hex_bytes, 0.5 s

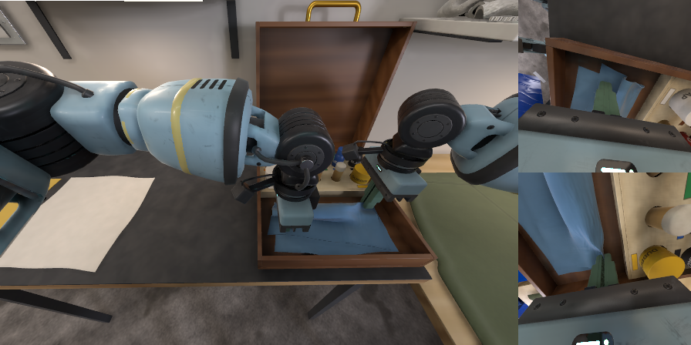R 256 327 249, 1 100 1, 0 -1 100, 2. L 55 334 193, 0 100 0, -2 0 100, 0. Base. Head 0 43. Camera 361, 0 68 73, 100 0 0

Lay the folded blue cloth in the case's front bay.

800800800800800800FFF7FF80084D800800800FF5800800800800800
